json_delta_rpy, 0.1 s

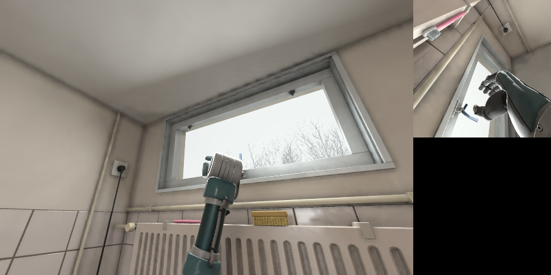R 362 -615 1901, -3 -97 24, 99 0 15, 35, tips 15 21 125, 21 72 125, 4 72 126, -13 72 122, -27 74 110. Camera 91 -66 1745, 48 -76 44, -85 -53 0

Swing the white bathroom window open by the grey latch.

{"arm": {"position": {"x": -8.4, "y": -7.2, "z": 17.2}, "rotation": {"roll": -2.1, "pitch": 2.3, "yaw": -0.4}}}
